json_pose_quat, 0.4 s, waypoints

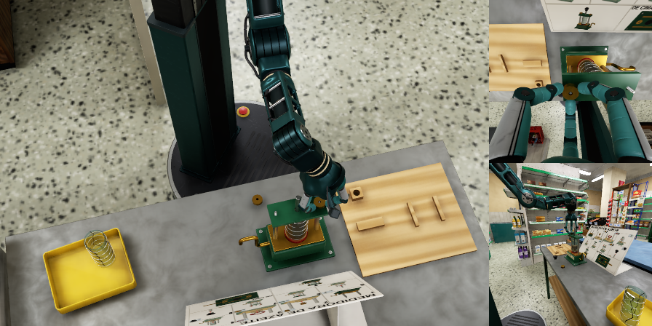R 411 -374 224, 0 0 -100, -99 -13 0, 25, tips 0 -22 152, 20 11 152, -16 9 151. Base. Camera 599 -1050 1668, -23 42 -88, 90 42 -4
{"arm": {"position": [0.411, -0.374, 0.224], "rotation": [0.002, 0.751, -0.660, 0.000], "gripper": 0.025, "thumb": [0.000, -0.022, 0.152], "index": [0.020, 0.011, 0.152], "middle": [-0.016, 0.009, 0.151]}, "base": [0.000, 0.000, 0.000]}

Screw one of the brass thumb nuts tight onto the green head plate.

{"arm": {"position": [0.411, -0.375, 0.224], "rotation": [0.003, 0.959, -0.285, 0.000], "gripper": 0.023, "thumb": [0.000, -0.020, 0.151], "index": [0.019, 0.010, 0.151]}}
